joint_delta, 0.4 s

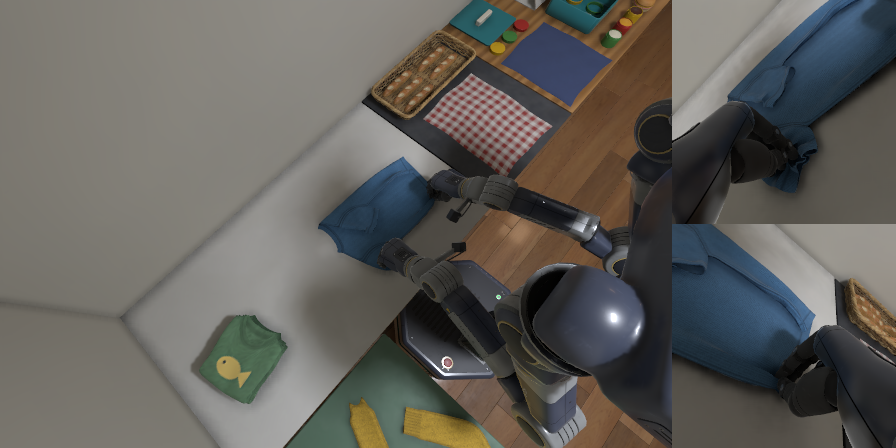R joints 30 -28 -51 110 -40 -56 30, 350 -65 15, 4 0 -100, 99 -13 4, 0, tips 12 49 119, 17 58 125, 4 57 125, -12 52 122, -28 54 109. L joints -14 -33 2 120 -3 -48 7, 317 157 16, 4 -1 -100, -99 13 -4, 0, tips 14 -58 120, 22 -53 126, 3 -49 125, -13 -47 122, -27 -49 109. Torso joints 652. Base. Camera 247 420 930, 27 -23 -94, -72 -69 -4

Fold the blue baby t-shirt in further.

R508509491502514479491500t507523486i503479491m501490495r500500500l500500500 L500512499508497466498501t506475484i496525488m502513494r500500500l499499500 B500500500
